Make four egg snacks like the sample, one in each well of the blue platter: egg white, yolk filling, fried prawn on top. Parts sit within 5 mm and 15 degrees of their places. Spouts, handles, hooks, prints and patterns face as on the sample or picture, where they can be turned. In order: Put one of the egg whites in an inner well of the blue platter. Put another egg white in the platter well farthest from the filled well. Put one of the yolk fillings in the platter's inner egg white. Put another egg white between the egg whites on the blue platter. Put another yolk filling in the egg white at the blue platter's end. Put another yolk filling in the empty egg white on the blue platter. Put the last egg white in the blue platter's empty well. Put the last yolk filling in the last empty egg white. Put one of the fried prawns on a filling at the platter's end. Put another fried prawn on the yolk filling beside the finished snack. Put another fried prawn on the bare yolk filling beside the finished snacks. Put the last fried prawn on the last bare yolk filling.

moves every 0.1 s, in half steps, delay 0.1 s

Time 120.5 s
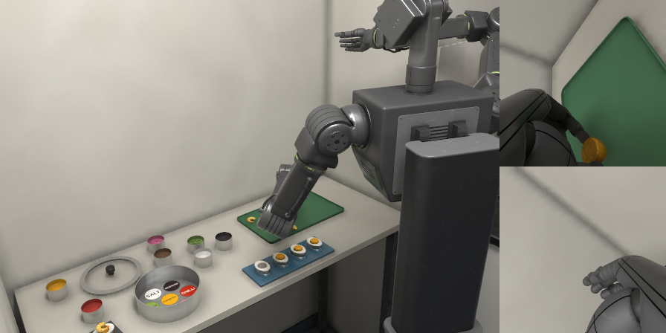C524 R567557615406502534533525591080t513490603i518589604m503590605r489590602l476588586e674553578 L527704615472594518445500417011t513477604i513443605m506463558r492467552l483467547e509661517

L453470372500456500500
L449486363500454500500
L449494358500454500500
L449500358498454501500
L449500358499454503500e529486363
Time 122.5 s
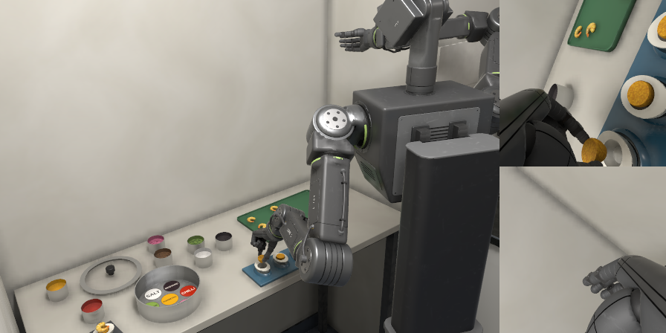C524 R567557615406502534533525591080t513490603i518589604m503590605r489590602l476588586e674553578 L497704535469594488535500406011t513477604i513443605m506464558r492467552l483467547e531648445

L501512497
L501524497501500502500
L501530497
L501528497499498503500t500497500i500503500r500499499l500499499
L501518497t500499500i500501500r500500499l500499500
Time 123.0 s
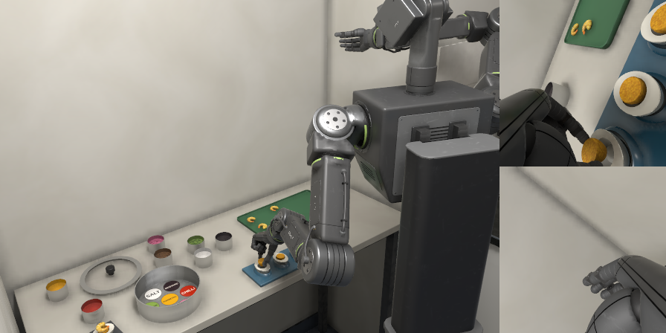C524 R567557615406502534533525591080t513490603i518589604m503590605r489590602l476588586e674553578 L497708535468594488535500406011t513477604i513443605m506464558r492467552l483467547e532648446

L501512497t500501500i500499500r500501500l500501500
Lt500501500i500499500r500500501l500501501
Lt500502500i500498500
Lt500503500i500497500
hold
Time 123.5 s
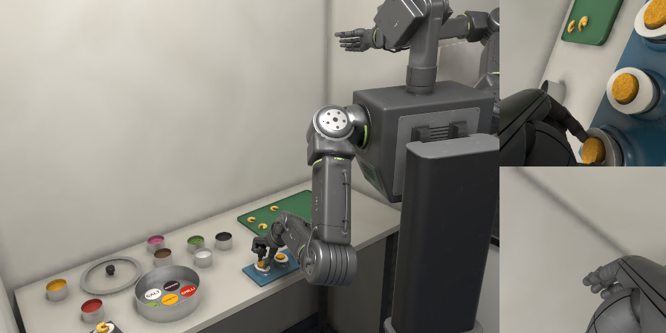C524 R567557615406502534533525591080t513490603i518589604m503590605r489590602l476588586e674553578 L497710534468594487536500407013t512478605i513441605m506464558r492466552l482468547e533649447

Lt500503500
hold
L498490496t501499500i500502500
L494476496
L482456495501496502500t500499500m500500501
L466438494499492503500m500500503r500500502l500500501
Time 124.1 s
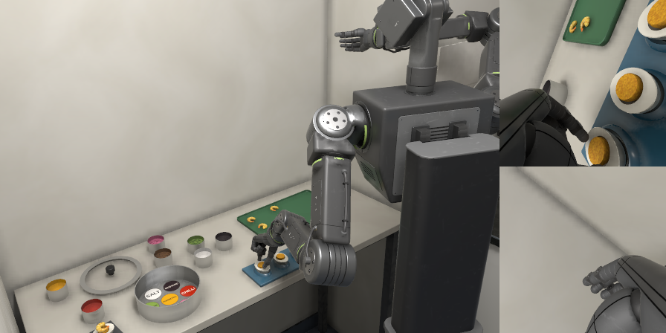C524 R567557615406502534533525591080t513490603i518589604m503590605r489590602l476588586e674553578 L497708534468594487536500407015t513480605i513441605m506464558r492466553l482468547e533649446

L443426492498486505500
L415422490496480506500l500500501
L394426487496476506500m500500502r500500501l500500501
L379432484495474509500r500500501e429492515
L373436482495474509500l500500501e426490518
